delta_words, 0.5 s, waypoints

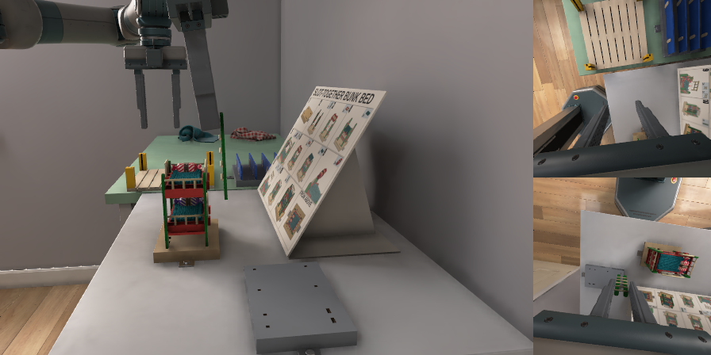R -75 51 543, 13 99 1, -13 1 99, 32. L -241 98 944, 0 100 0, 99 0 13, 60. Base. Camera 1085, 0 23 97, 100 0 0

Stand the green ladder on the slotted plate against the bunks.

R left 114 up 45 away 103 tipaway 0 close 5 L right 0 tipaway 0 B500500500
